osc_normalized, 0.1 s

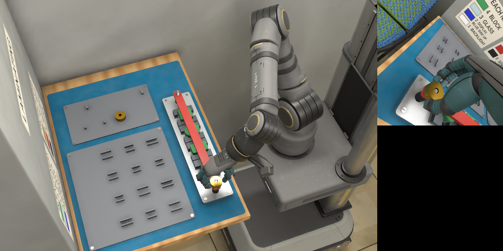R 366 146 882, -1 -1 -100, 99 -10 -1, 30, tips 12 17 105, 20 60 105, 5 60 105. Base. Camera 614 655 1980, -18 -52 -83, -94 33 0

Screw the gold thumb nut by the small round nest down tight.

[-0.001, 0.000, -0.002, 0.005, -0.003, 0.333, 0.23, 0.000, 0.000, 0.000, 0.000, 0.000, 0.000, 0.000, 0.000, 0.000, 0.000, 0.000, 0.000]
